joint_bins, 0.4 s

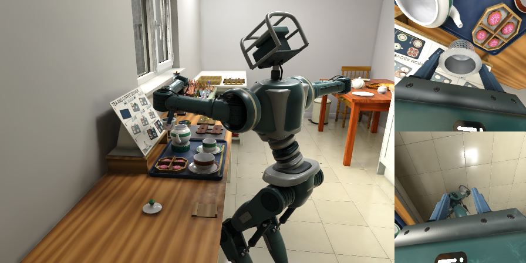R joints 80 111 -89 135 -93 82 -110, 240 -421 873, 0 -1 -100, -71 -71 0, 49. L joints 96 34 -88 91 -104 103 110, 535 204 969, 19 29 -94, -82 57 1, 87. Torso joints 333. Base. Camera -688 1079 1411, 71 -62 -33, -66 -75 -2

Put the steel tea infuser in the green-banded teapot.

128 128 129 128 128 129 128 114 129 69 123 65 128 123 125 179 127 128 128 128
